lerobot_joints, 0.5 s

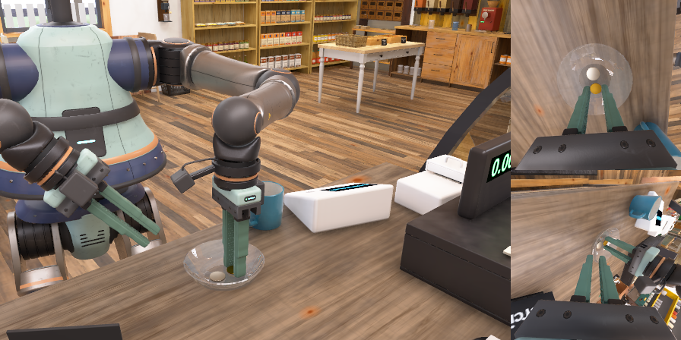R joints 105 30 -110 93 -60 35 -129, 510 17 973, 20 66 -72, -4 74 67, 12. L joints 84 26 -81 73 84 -92 139, 536 143 898, 2 -3 -100, -100 -5 -1, 22. Torso joints 307. Camera 1078 -116 1299, -81 44 -38, 47 88 1
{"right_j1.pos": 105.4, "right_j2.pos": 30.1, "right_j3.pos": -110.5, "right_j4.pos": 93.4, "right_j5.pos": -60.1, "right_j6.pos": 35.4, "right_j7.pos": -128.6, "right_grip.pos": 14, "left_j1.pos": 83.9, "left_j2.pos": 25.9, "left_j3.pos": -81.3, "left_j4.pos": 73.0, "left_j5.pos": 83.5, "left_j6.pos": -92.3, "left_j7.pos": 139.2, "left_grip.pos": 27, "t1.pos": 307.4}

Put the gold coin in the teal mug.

{"right_j1.pos": 102.9, "right_j2.pos": 19.9, "right_j3.pos": -110.1, "right_j4.pos": 85.7, "right_j5.pos": -61.8, "right_j6.pos": 33.4, "right_j7.pos": -125.0, "right_grip.pos": 14, "left_j1.pos": 75.7, "left_j2.pos": 36.3, "left_j3.pos": -70.5, "left_j4.pos": 75.9, "left_j5.pos": 94.2, "left_j6.pos": -82.2, "left_j7.pos": 129.2, "left_grip.pos": 0, "t1.pos": 307.5}
